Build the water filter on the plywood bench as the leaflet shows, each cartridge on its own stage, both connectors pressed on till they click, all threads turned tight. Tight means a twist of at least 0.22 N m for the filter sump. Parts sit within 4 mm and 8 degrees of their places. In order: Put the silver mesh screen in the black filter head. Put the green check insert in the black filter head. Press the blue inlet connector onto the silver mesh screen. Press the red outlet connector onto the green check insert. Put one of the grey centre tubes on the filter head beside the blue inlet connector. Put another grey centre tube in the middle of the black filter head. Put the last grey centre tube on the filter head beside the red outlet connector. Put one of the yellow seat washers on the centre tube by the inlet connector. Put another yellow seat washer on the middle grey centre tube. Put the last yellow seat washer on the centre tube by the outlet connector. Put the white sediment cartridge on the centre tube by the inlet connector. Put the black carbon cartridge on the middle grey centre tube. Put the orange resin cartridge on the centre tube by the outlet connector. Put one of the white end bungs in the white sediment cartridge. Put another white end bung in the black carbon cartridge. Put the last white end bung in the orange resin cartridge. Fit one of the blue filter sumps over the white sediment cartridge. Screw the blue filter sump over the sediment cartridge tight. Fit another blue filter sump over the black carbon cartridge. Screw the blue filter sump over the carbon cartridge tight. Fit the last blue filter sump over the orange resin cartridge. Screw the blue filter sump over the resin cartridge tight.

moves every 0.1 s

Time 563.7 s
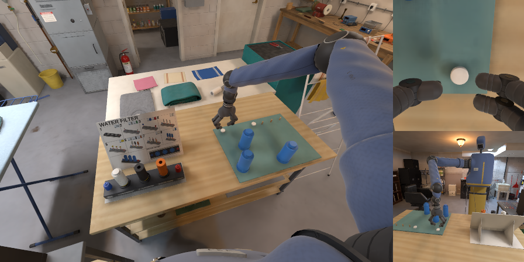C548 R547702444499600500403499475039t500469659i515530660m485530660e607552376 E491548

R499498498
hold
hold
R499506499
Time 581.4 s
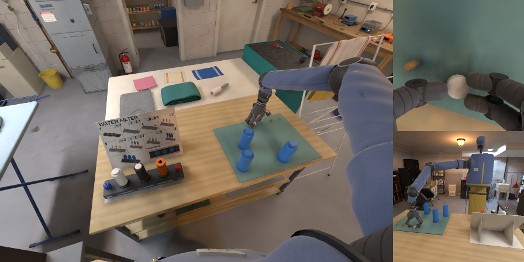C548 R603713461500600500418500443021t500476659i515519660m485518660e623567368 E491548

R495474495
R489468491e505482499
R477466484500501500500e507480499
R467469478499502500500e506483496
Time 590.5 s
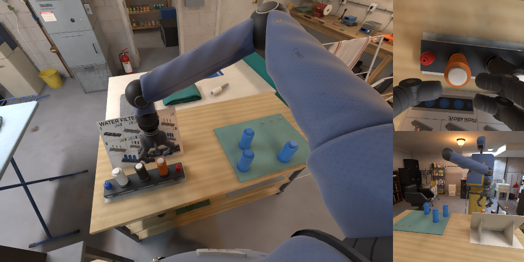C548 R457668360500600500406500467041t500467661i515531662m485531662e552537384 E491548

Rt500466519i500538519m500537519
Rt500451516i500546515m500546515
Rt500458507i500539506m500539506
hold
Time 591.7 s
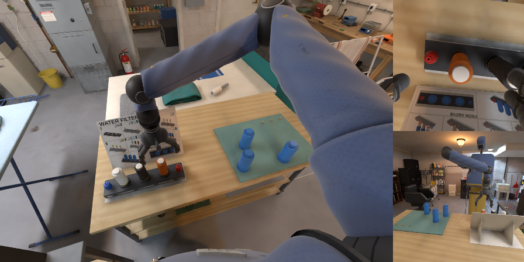C548 R460662360499600500406499465134t500421677i515577678m485578679e555535384 E491548

R527477503500492500500t500507500i500489500m500489500e530479497
R539482505500489500500t500506500i500489500m500489500
R547488507500487500500t500506500i500488500m500488500
R550495507500486499500t500507500i500488500m500489500
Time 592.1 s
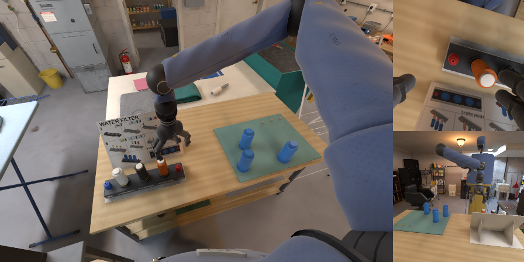C548 R477656364499600500414499449111t500430677i515563678m485564678e572527383 E491548

R551498508500485499500t500507500i500488500m500489500e550493491
R550499508500485499500t500508500i500488500m500488500e551494489
R551500507500486499500t500508500i500495500m500490500e553497487
R551500507500486499500t500509500i500495500m500495500e554499485
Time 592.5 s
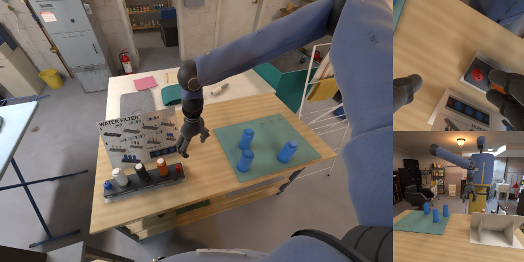C548 R497656367499600500426499432091t500438677i515551678m485552678e595525378 E491548

R551499508500486499500t500509500m500497500e552498482
R552499508500485499500t500509500e553499479
R551500507500485499500t500499500i500497500m500496500e550500478
R550499508500486499500t500502500i500499500m500499500e549500476
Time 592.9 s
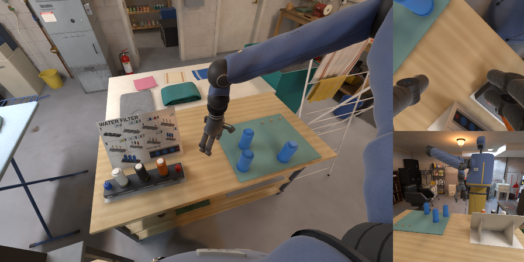C548 R520656371499600500444499417080t500447677i515549678m485549678e618524369 E491548

R551499507500486499500t500502500i500499500m500499500e549502473
R551499507500485499500t500505500i500498500m500498500e549503471
R551499507500485499500t500500499i500499500m500500499e548502469
R551500507500486499500t500501500i500501500m500501500e545504468
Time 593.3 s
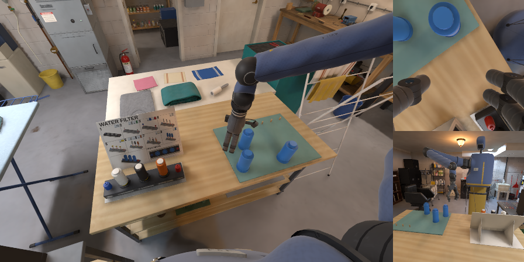C548 R546657376499600499467499406076t500449676i515547678m485547678e639524356 E491548

R551500507500486499500t500501500i500501500e542505467
R551499508501485499500e541504465
R552499508501485499500e539507464
R551499507500486499500e534508466
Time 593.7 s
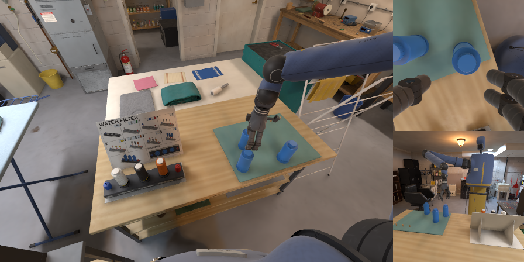C548 R566657379499600500486500401076t500450677i515548678m485548678e657526341 E491548

R550499507500486499500e532508466
R551499508500485499500e531509465
R551499507500485499500e529510465
R551499506500486499500e525510467
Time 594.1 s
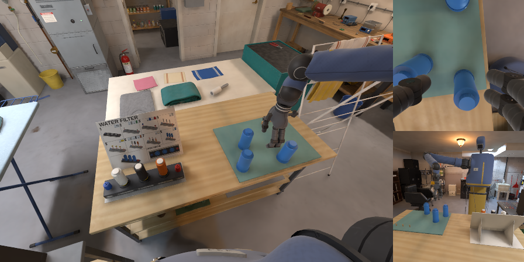C548 R589657383499600499509499400076t500450677i515548678m485548678e670530325 E491548

R551498507501486499500
R550499508501485499500e522521469
R551501508500485499500
R551503507500486499500
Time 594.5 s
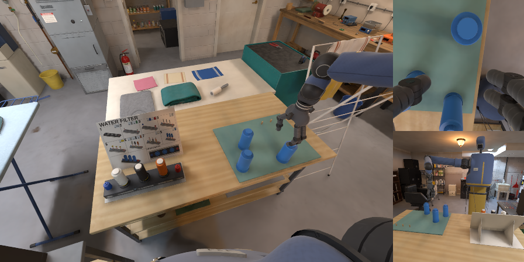C548 R615659388499600499534499406076t500450677i515548678m485548678e680537312 E491548

R547508507501487499500
R541515506501488499500
R529521504501491498500
R516522502501495498500e502512498
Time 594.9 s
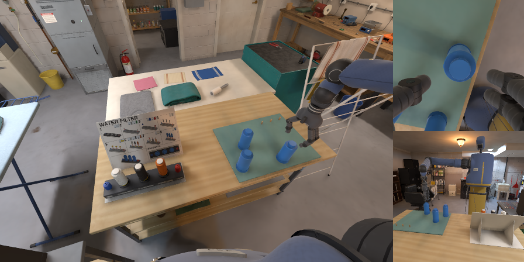C548 R631666391500600499548500412076t500450677i515548678m485548678e684542305 E491548

R506516500
R501509499
R499503499
R498500498500500500500
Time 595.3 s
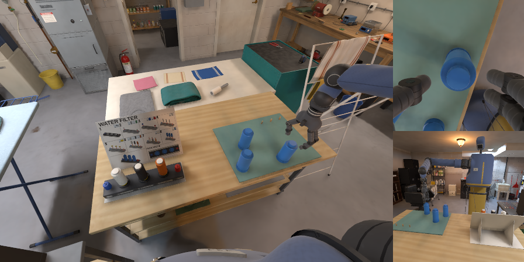C548 R632670391500600500549500413076t500450677i515548678m485548678e684544305 E491548

hold
R499498499
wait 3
R498497499
hold
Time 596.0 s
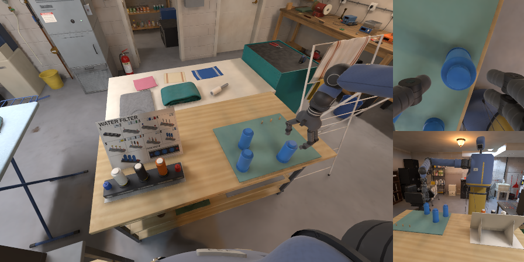C548 R632670391500600499549500413076t500450677i515548678m485548678e684544305 E491548

R499498499
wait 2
R498504499
R498511499
R498518499e499511504
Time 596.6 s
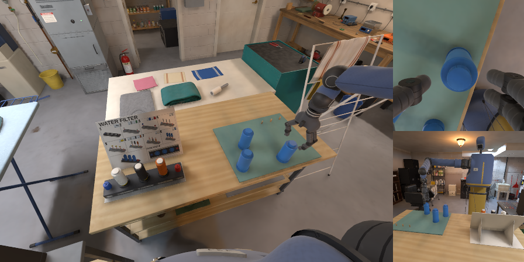C548 R632673391500600499549499413076t500450677i515548678m485548678e683544307 E491548

R498522499
R499520498
R498515498
R498510498e500509502
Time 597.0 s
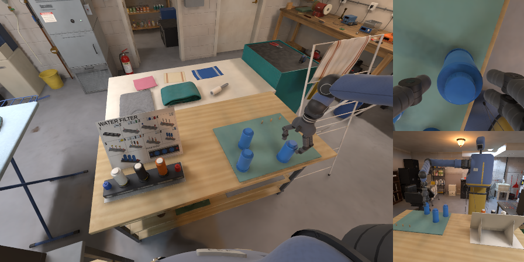C548 R631681391500600499549499413076t500450677i515548678m485548678e682547309 E491548

R499506499e501510500
R500503498
hold
hold
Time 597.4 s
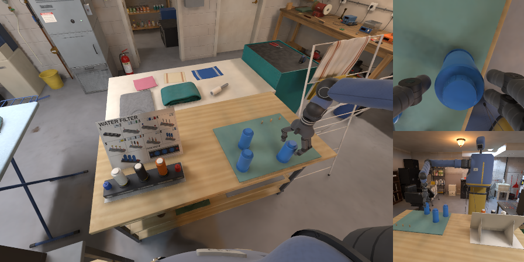C548 R631684391500600499549499413076t500450677i515548678m485548678e682550308 E491548

hold
R499498499t500504500i500496500m500496500
Rt500505500i500495500m500495500
Rt500505500i500495500m500495500
Rt500505500i500495500m500495500
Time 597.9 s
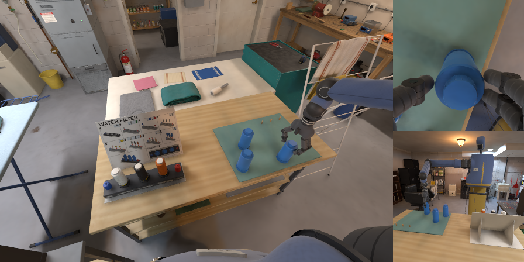C548 R631684391500600499549499413067t500455677i515543678m485544678e682550308 E491548

Rt500505500i500495500m500495500
Rt500505500i500495500m500495500
Rt500505500i500499500m500495500
Rt500505499i500497499m500497499
Rt500515497i500488498m500489498
Rt500525493i500480495m500481495
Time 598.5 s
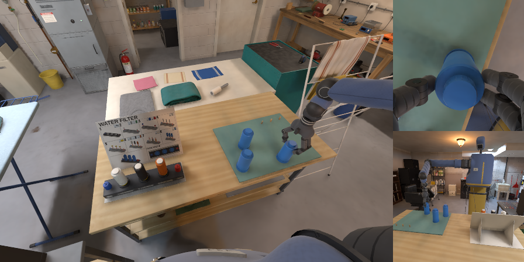C548 R631684391500600499549499413058t500460677i515540678m485540678e682550308 E491548

Rt500528492i500477495m500478495
Rt500528491i500477494m500477494
Ri500477495
Rm500477495
hold
R499497499
R499490499
